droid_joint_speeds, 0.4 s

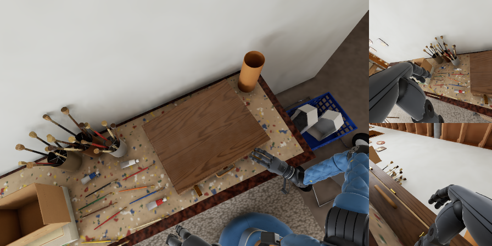R joints -34 62 -34 97 -102 -83 144, 287 -467 803, 87 -25 -42, 45 8 89, 83, tips 17 -4 124, 28 96 125, 6 96 125, -17 96 121. L joints 144 -2 -85 72 -80 98 -105, 424 -86 1359, 0 0 -100, -100 0 0, 96, tips 17 13 122, 29 -106 123, 6 -107 125, -18 -107 121. Torso joints 362. Camera 435 -162 1944, 21 -30 -93, -93 -36 -9

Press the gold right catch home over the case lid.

[-0.23, 0.35, 0.15, 0.34, 0.23, -0.10, -0.10, 0.14, 0.000, 0.000, 0.000, 0.000, 0.000, 0.000, 0.000, 0.000, 0.000, 0.000, 0.000, 0.000, 0.00, 0.00, 0.00, 0.00, 0.00, 0.00, 0.00, 0.00, 0.000, 0.000, 0.000, 0.000, 0.000, 0.000, 0.000, 0.000, 0.000, 0.000, 0.000, 0.000, 0.000]
